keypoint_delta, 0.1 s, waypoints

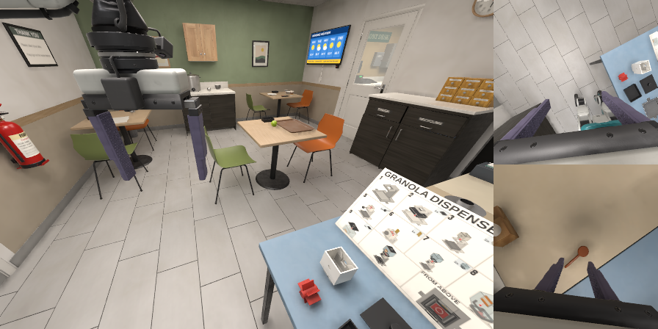R 852 533 -45, 27 96 -11, -38 0 -93, 58. L -152 173 254, 0 100 0, 100 0 1, 128. Base. Head 0 32. Camera 607, 0 53 85, 100 0 0

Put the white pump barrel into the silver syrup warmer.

R519504473500500500501501499 L500500500 B500500500
